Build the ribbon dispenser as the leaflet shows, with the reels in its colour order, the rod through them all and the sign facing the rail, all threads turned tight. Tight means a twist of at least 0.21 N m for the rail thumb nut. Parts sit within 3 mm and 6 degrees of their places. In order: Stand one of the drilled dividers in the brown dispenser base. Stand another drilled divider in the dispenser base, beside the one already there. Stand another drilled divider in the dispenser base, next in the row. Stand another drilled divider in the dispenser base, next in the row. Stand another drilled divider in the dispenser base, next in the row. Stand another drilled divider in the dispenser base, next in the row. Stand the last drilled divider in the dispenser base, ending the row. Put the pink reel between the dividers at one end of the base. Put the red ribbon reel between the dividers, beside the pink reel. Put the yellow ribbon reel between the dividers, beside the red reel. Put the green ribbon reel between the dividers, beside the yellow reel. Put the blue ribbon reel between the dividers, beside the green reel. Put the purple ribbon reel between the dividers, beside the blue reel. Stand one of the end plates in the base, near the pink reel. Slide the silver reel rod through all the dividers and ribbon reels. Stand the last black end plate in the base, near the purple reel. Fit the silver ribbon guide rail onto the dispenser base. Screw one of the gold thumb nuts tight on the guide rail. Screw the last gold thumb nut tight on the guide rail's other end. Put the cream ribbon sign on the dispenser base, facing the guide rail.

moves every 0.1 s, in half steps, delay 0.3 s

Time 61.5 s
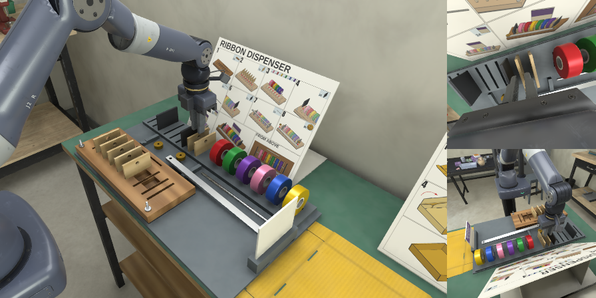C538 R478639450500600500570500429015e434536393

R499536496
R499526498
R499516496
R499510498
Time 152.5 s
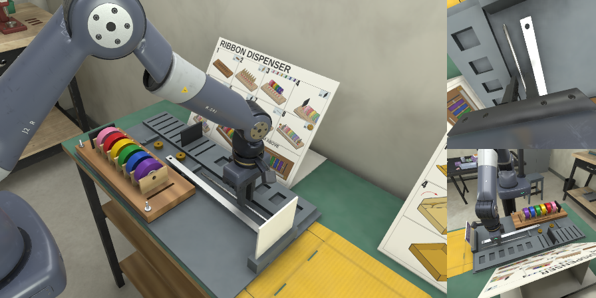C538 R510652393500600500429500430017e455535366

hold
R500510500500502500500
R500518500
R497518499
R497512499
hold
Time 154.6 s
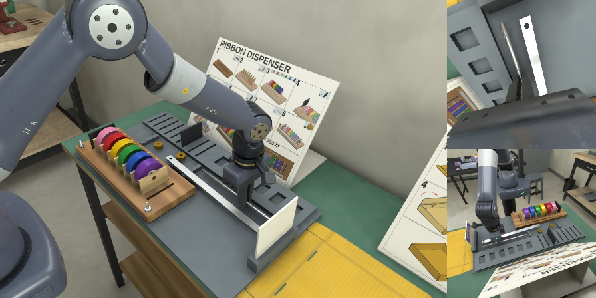C538 R509650393500600500428500430007e453532365

R423470437501498502500
R427480440
R442494453
R460506468
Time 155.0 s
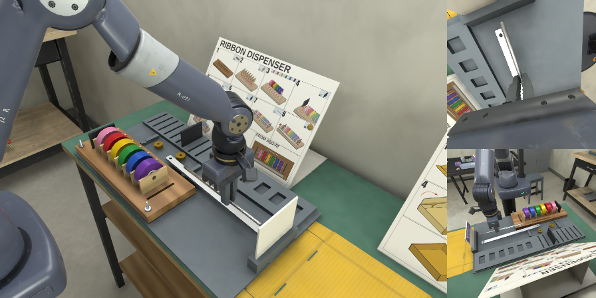C538 R496641381501600500428501430007e442519357

R481512484
R493512494
R499510498
R500506500
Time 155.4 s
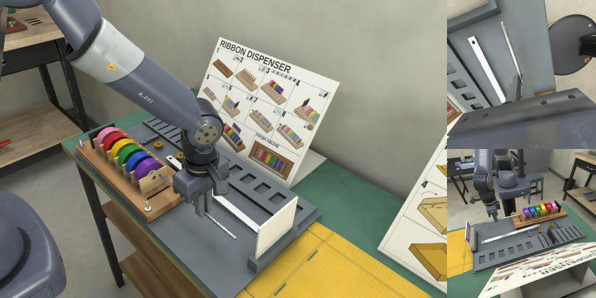C538 R485641372500600500429500430007e438515353

hold
hold
hold
R493498505
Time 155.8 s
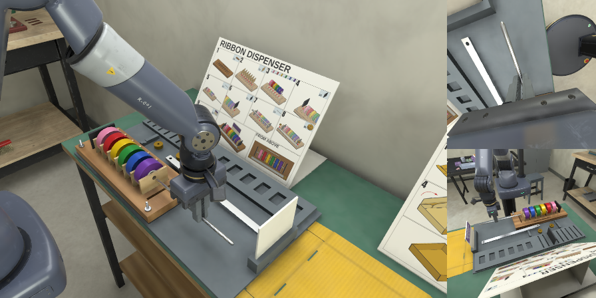C538 R485643372500600500429500430007e439516353

R487498511
R482498515
R481498518
R475498524
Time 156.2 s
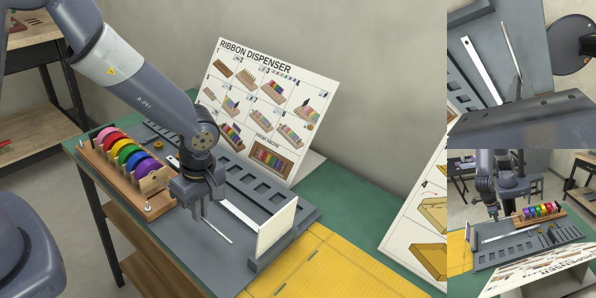C538 R484643372500600500429500430007e439516354

R468500533
R463500537
R461498538
R461498538
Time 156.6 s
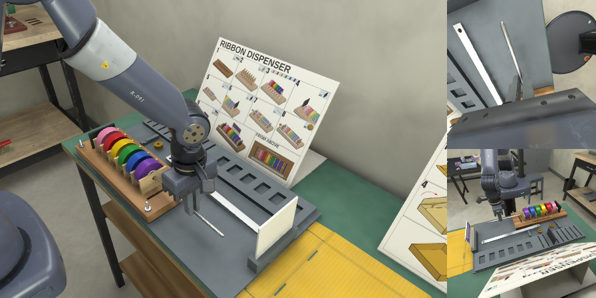C538 R478643378500600500429500430007e435515357

R461500540
R461500540
R459498539
R461498538
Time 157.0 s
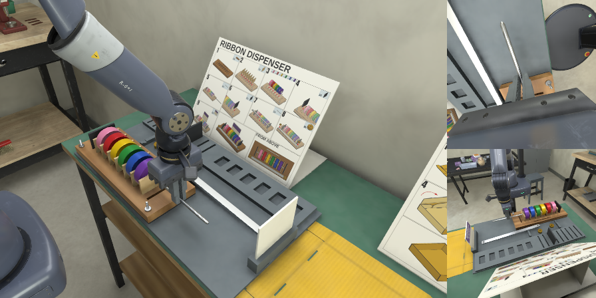C538 R470643387500600500429500430007e431514362

R463500537
R469500531
R476498522
R483498513
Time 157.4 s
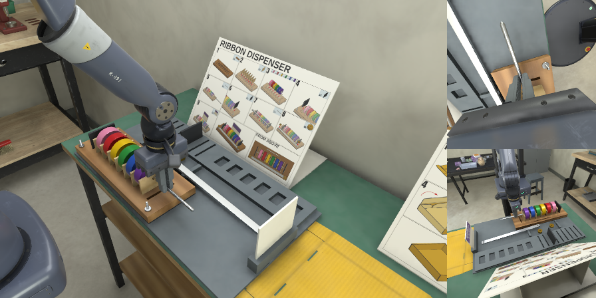C538 R461643396500600500429500430007e427513366

R490498508
hold
hold
hold
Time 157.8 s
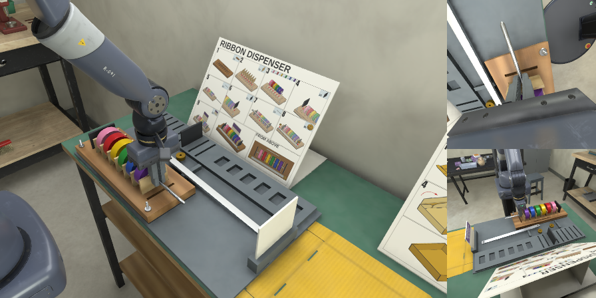C538 R457643400500600500429500430007e425513368

hold
R499500498499500498510
R499500498499500498507
hold
hold
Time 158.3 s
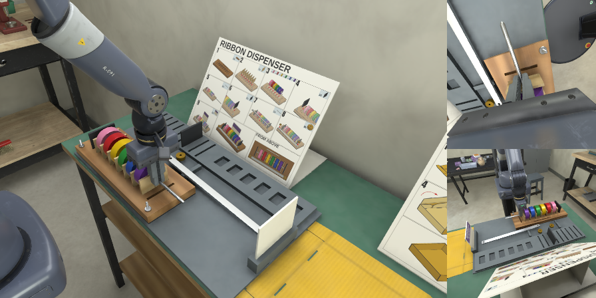C538 R457643400500600500429500430007e425513368

R500498496
R506486483
R515476467
R534480443
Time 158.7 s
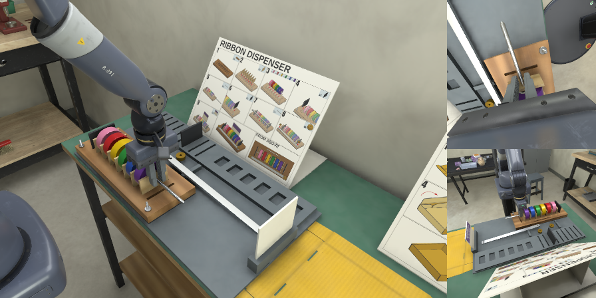C538 R457643399501600500429500430014e424513368

R555492422
R568498418
R567502426
R548514450500500500500
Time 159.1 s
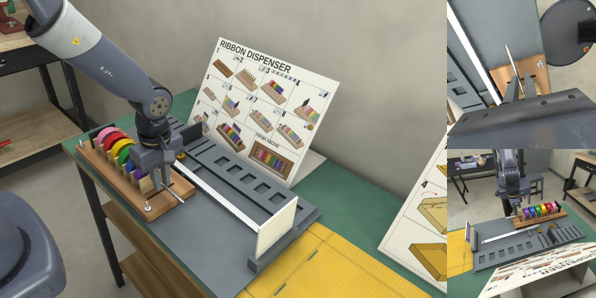C538 R464639388500600500429501430014e426511361

R524526474
R503522497
R486508514
R470500528
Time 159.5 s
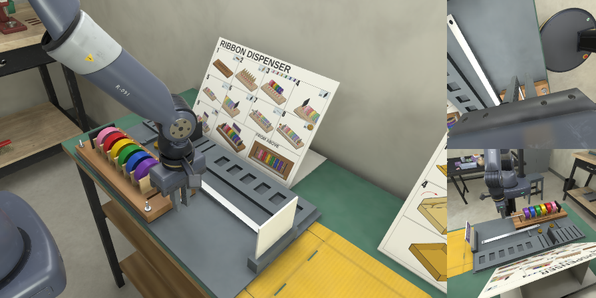C538 R475642377500600501429500430014e434513356

R461500538
R456500544
R456500544
R456498544
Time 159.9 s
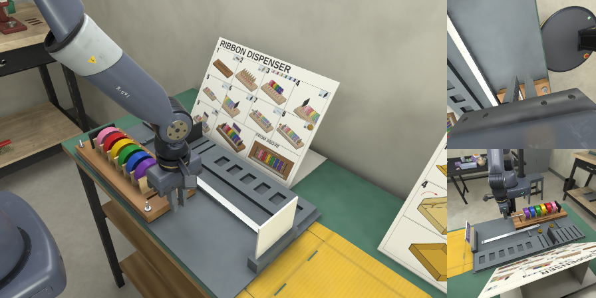C538 R470644382500600500429501430014e432513360

R458498541
R466500534
R475500524
R486500514
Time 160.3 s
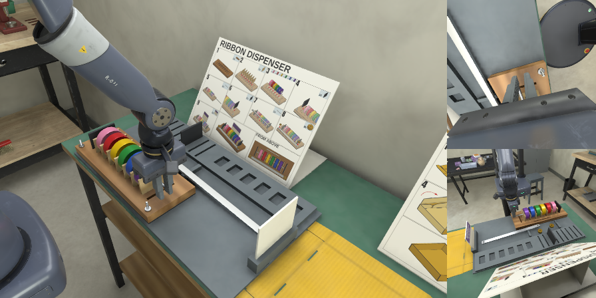C538 R460644392501600500429500430014e427513365

R492498507
hold
hold
hold
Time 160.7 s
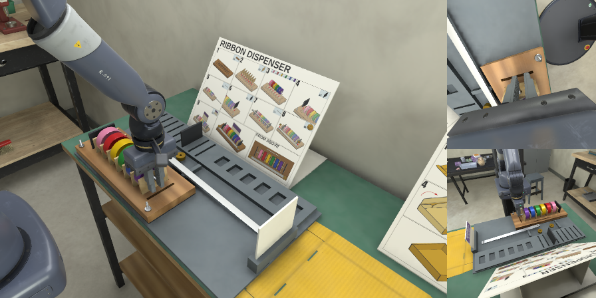C538 R456644396500600500429500430014e425513367

hold
R502474495
R508448497
R511442517500490500500
R514450544500478500500
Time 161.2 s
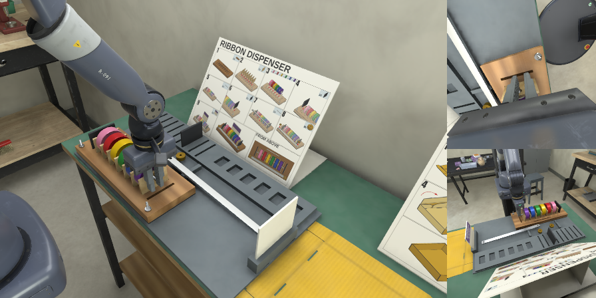C538 R456643396500600500429500430014e424511365

R519462568498464501500
R521474580498454501500
R519486576500448500500
R516492562500446500500
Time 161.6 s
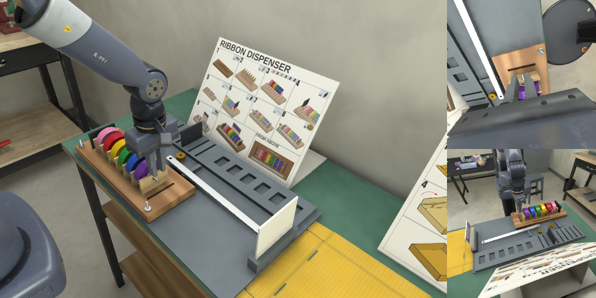C538 R459631402501600500437501422014e419509364

R516494554500446500500
R515496552501446502500
R514498548503446501500
R513498546502446499500
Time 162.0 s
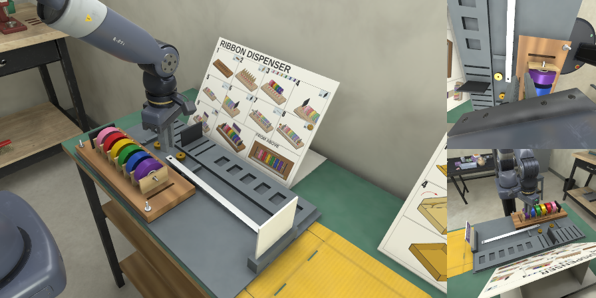C538 R463628418500600499472499404014e422514372

R514500548500446500500
R513502553500446500500
R514502555500446500500
R516504562502446499500
